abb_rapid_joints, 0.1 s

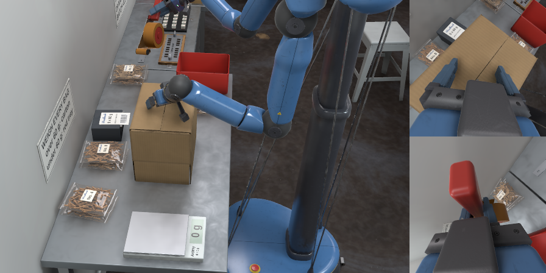R joints 51 21 83 56 -75 -3, 575 -543 1102, 86 21 -47, -29 -55 -79, 26. L joints -7 -4 117 34 -84 -48, 473 39 1062, 35 -61 -71, -87 -49 0, 90. Torso joints 829. Base. Camera 269 1467 2112, 3 -77 -64, -100 -5 2
T_ROB_R: MoveAbsJ [50.9,21.0,82.7,55.8,-75.2,-2.8], vmax, fine, tool0;
T_ROB_R: g_MoveTo 26.3;
T_ROB_L: MoveAbsJ [-7.3,-3.8,117.2,34.4,-84.1,-47.8], vmax, fine, tool0;
T_ROB_L: g_MoveTo 89.9;
Set_torso [828.9];
Set_base [0.0,0.0,0.0];

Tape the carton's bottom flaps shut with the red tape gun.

T_ROB_R: MoveAbsJ [54.0,30.6,69.0,61.5,-79.1,-26.5], vmax, fine, tool0;
T_ROB_R: g_MoveTo 0.0;
T_ROB_L: MoveAbsJ [-7.6,-3.9,116.6,33.9,-83.9,-47.9], vmax, fine, tool0;
T_ROB_L: g_MoveTo 90.0;
Set_base [0.1,0.0,0.0];
